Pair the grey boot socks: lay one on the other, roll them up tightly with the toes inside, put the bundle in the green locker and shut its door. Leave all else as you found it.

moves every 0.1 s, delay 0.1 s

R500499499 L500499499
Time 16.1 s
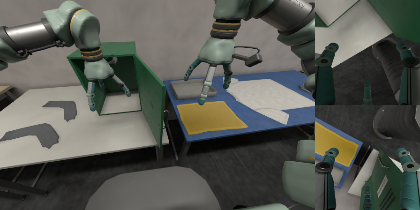C542 R540552327500600500401500486142t500418647i571541647m429541647e601522308 L447570336500600500599500514142t500582647i571459647m429459647e394523291 E493542

R500496499 L500496499
R500490499e499492501 L500490498e502492502
R499482498e499483501 L500482498e501484501
R499473498e498475501 L500472498e501475501
R499468498e498471500 L499468498e502472501
R500468498e498471500 L499468499e502472501
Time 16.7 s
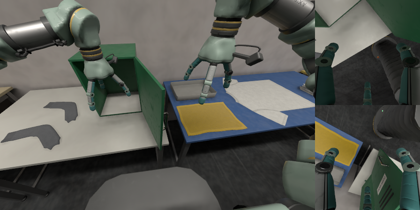C542 R540552327500600500401500486142t500418647i571541647m429541647e601521308 L447569336500600500599500514142t500582647i571459647m429459647e395522291 E493542

R500471498e498473501 L500472499e502474502
R500473499e499475502 L500474499e502475502
R500473499e499475502 L500474499e501475502
R500473499e499474502 L500473499e501474502
R499475498e499475502 L500474498e501475502
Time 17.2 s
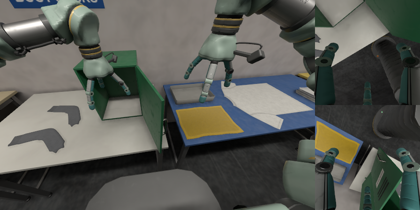C542 R540550327500600500401500486142t500418647i571541647m429541647e601520308 L447568336500600500599500514142t500582647i571459647m429459647e395522291 E493542

R499480498e500480503 L500480498e500479503
L499488498
hold
R500499499
L500499499
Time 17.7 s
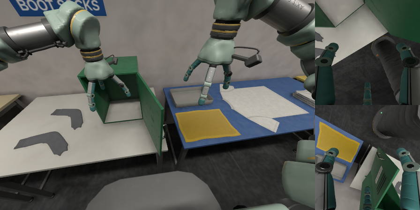C542 R540553327500600500401500486142t500418647i571541647m429541647e601522309 L447570336500600500599500514142t500582647i571459647m429459647e394523291 E493542

hold
hold
hold
B500502500
B500506499
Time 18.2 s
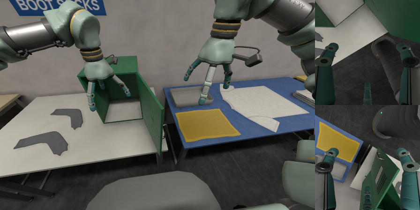C542 R540552327500600500401500486142t500418647i571541647m429541647e601522308 L447569336500600500599500514142t500582647i571459647m429459647e394523291 E493542

B500511498
B500516497
B501521497
B501526496
B501530495
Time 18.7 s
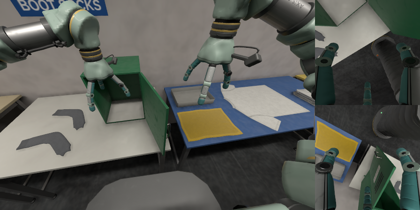C542 R539552327499600500401500486142t500418647i571541647m429541647e601522309 L446569336500600500599500514142t500582647i571459647m429459647e394523291 E493542

B501534494
B501538494
B501543493
B501546492
B501550492
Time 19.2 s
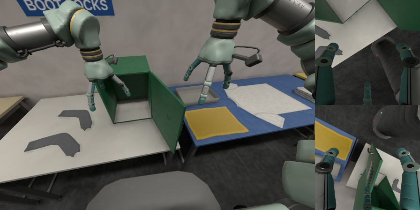C542 R540553327499600500401499486142t500418647i571541647m429541647e602522309 L447569336500600500599500514142t500582647i571459647m429459647e396523291 E493542

B501553492
B501556491
B501559490
B502562490
B502564489
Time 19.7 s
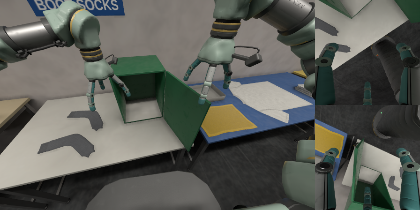C542 R540552327500600500401500486142t500418647i571541647m429541647e604522309 L447569336500600500599500514142t500582647i571459647m429459647e397523291 E493542

B502565489
B502567489
B502568489
B502569489
B502570489
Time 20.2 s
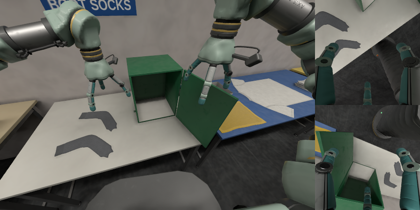C542 R540552327500600500401500486142t500418647i571541647m429541647e604522309 L447569336500600500599500514142t500582647i571459647m429459647e398523291 E493542

B502570488
B502570488
B502570488
B502569489
B501567489
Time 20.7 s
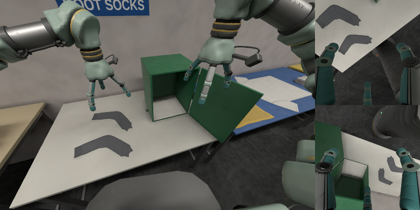C542 R540552327500600500401500486142t500418647i571541647m429541647e605522309 L447569336500600500599500514142t500582647i571459647m429459647e398523291 E493542

B501566489
B502565489
B502562490
B502560490
B501557491
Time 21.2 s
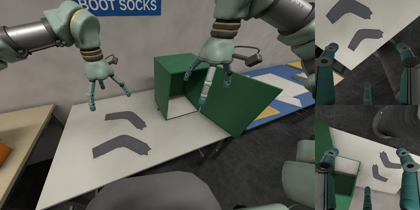C542 R540552327500600500401500486142t500418647i571541647m429541647e605522309 L447569336500600500599500514142t500582647i571459647m429459647e398523291 E493542

B501554491
B501551492
B501548492
B501544493
B501540493
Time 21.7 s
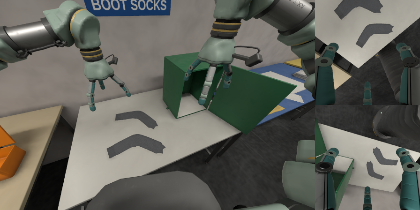C542 R540552327500600500401500486142t500418647i571541647m429541647e604522309 L447569336500600500599500514142t500582647i571459647m429459647e397523291 E493542

B501536494
B501532495
B501527496
B501522496
B500518497
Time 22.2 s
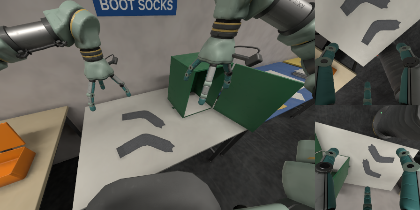C542 R540552327500600500401500486142t500418647i571541647m429541647e603522309 L447570336500600500599500514142t500582647i571459647m429459647e396523291 E493542

B500513498
B500508498
hold
hold
hold
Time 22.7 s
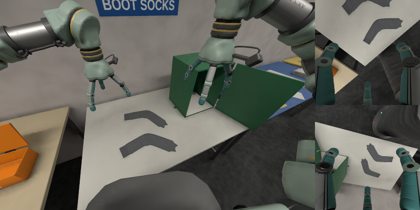C542 R540552327500600500401500486142t500418647i571541647m429541647e602522308 L447569336500600500599500514142t500582647i571459647m429459647e395523291 E493542

R501500499 L501500499
R499503498e499504501 L499503498e501505502
R498507498e499509501 L498508498e502510502
R498513498e499515501 L498513498e502516501
R499519498e498521501 L499519498e502521501
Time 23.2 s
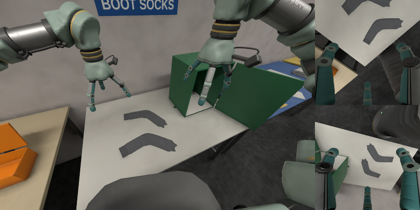C542 R540553327500600500401500486142t500418647i571541647m429541647e601521308 L447570336500600500599500514142t500582647i571459647m429459647e394523291 E493542

R500524499e499526501 L500524499e502526502
R501529499e499530502 L501529499e501529502
R501530499e500531502 L501530499e501530503
R500528498e499529502 L500528498e501529502
R499525498e499527501 L500525498e501527502
